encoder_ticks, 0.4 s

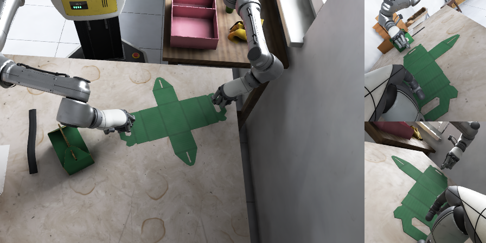R joints 80 34 -66 81 111 -60 -41, 675 47 25, -1 8 -100, -11 99 8, 22, tips 15 23 122, 17 77 123, 7 47 81, -11 43 72. L joints 67 78 -65 74 136 -77 -79, 631 456 27, 1 -9 -100, -11 99 -9, 24, tips 15 -22 122, 17 -78 124, 7 -47 81, -11 -43 72. Torso joints 448. Base. Camera 1163 76 944, -45 19 -87, 23 97 9
2963,2431,1298,2965,3310,1362,1586,22,15,23,122,17,77,123,7,47,81,-11,43,72,2808,2933,1312,2888,3592,1169,1150,24,15,-22,122,17,-78,124,7,-47,81,-11,-43,72,448,0,0,2048

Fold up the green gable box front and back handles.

2959,2425,1293,2959,3308,1368,1580,22,15,23,122,17,76,123,7,47,81,-11,43,72,2800,2923,1313,2875,3593,1168,1143,22,15,-24,122,17,-78,124,7,-47,80,-11,-43,71,449,0,0,2048
